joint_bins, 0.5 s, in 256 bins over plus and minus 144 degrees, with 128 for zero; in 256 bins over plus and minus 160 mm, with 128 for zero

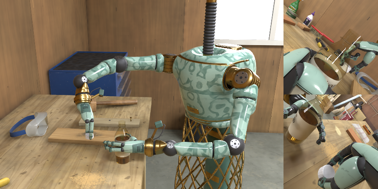R joints 95 33 72 50 -45 -59 -61, 516 -165 88, 0 0 -100, 42 91 0, 13, tips 12 22 104, 13 58 105, 5 38 53. L joints 30 18 123 85 -18 1 -39, 454 -86 77, 7 -100 -5, -100 -7 0, 81, tips 12 13 102, 17 -87 105, 3 -84 105. Torso joints 729. Camera 1002 691 581, -62 -71 -33, -76 65 0

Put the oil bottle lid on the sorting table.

119 125 129 120 131 132 121 0 128 128 128 128 128 128 128 128 128 128 128 128 129 128 128 128 253 129 122 130 128 128 128 128 128 128 128
